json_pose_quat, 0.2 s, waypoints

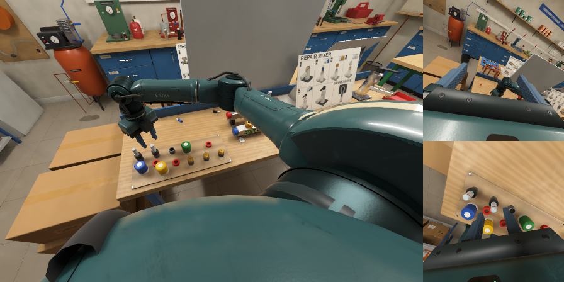R 521 -52 107, 0 0 -100, 38 -93 0, 42. L 406 194 509, 88 -42 -23, -36 -90 25, 110. Base. Head -35 50. Camera 93 -45 518, 53 -37 -76, -58 -82 0
{"right": {"position": [0.521, -0.052, 0.107], "rotation": [0.001, -0.981, -0.192, 0.002], "gripper": 0.042}, "left": {"position": [0.406, 0.194, 0.509], "rotation": [0.215, 0.782, -0.070, 0.581], "gripper": 0.110}, "base": [0.000, 0.000, 0.000], "head": [-0.614, 0.864]}

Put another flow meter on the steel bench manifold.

{"right": {"position": [0.521, -0.052, 0.092], "rotation": [0.001, -0.980, -0.197, -0.005]}, "head": [-0.611, 0.863]}
